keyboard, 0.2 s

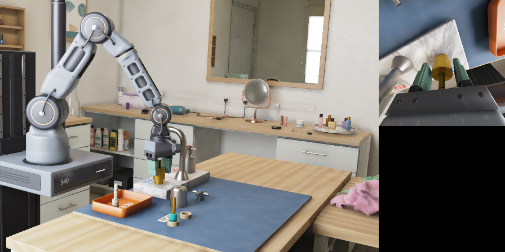R -81 382 1476, 1 100 0, -70 0 -71, 47. Base. Camera 470, 1 15 99, 100 -5 0

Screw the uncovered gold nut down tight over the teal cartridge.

> q23
